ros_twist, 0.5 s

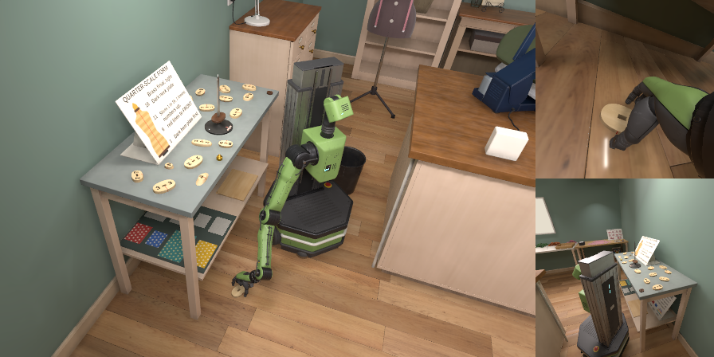R 251 -548 18, 7 -23 -97, -94 -34 2, 52, tips 15 1 124, 15 93 126, 6 43 75, -10 40 66. Base. Camera 1371 -1059 1811, -67 38 -64, 44 89 6

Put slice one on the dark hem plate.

twist: {linear: {x: -0.001, y: -0.001, z: -0.010}, angular: {x: 0.00, y: -0.02, z: 0.00}}
gripper: {position: 0.052}
thumb: {thumb_x: 0.000, thumb_y: 0.000, thumb_z: 0.000}
index: {index_x: 0.000, index_y: 0.000, index_z: 0.000}
middle: {middle_x: 0.000, middle_y: 0.000, middle_z: 0.000}
ring: {ring_x: 0.000, ring_y: 0.000, ring_z: 0.000}
cmd_vel: {linear: {x: 0.000, y: 0.000}, angular: {z: 0.000}}
